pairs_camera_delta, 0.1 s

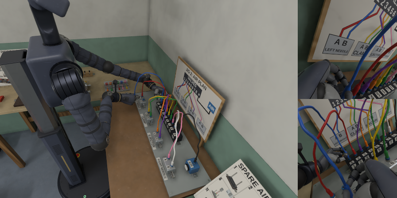R -100 -26 1155, 33 -14 93, 92 28 -28, 1, tips 19 34 107, 19 56 108, 6 45 62, -10 43 55, -22 42 51. L 99 9 1175, 10 91 -40, -100 9 -4, 1, tips 19 -35 106, 19 -56 108, 7 -45 62, -10 -43 55, -22 -42 50. Base. Camera 843, 4 -78 -63

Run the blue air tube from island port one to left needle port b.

R: position x=+1 y=+0 z=+1 rotation rx=+0.0 ry=-0.1 rz=+0.0 grip=-1 thumb thumb_x=+1 thumb_y=+9 thumb_z=-5 index index_x=+2 index_y=-9 index_z=-6 middle middle_x=+0 middle_y=+0 middle_z=+0 ring ring_x=+0 ring_y=+0 ring_z=+0 little little_x=+0 little_y=+0 little_z=+0 | L: position x=-1 y=+5 z=+5 rotation rx=+0.3 ry=-0.4 rz=+0.5 grip=-1 thumb thumb_x=+0 thumb_y=-13 thumb_z=-6 index index_x=+3 index_y=+14 index_z=-9 middle middle_x=+0 middle_y=+0 middle_z=-1 ring ring_x=+0 ring_y=+0 ring_z=+0 little little_x=+1 little_y=+0 little_z=+1 | base forward=+0 left=+0 turn_left=+0.0
